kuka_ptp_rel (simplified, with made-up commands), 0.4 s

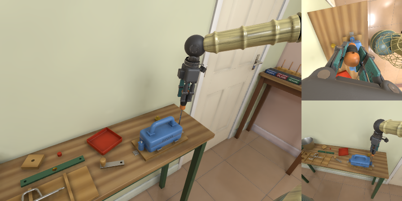R joints 153 52 25 113 -61 -70 153, 647 -385 1101, 1 1 -100, -88 47 -1, 32. Torso joints 644. Base. Camera 191 196 1514, 65 -54 -53, -60 -80 7

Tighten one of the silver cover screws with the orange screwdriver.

PTP_REL {A1 0.72, A2 -1.22, A3 -1.37, A4 0.04, A5 0.99, A6 0.74, A7 6.81}
GRIP(23.1)
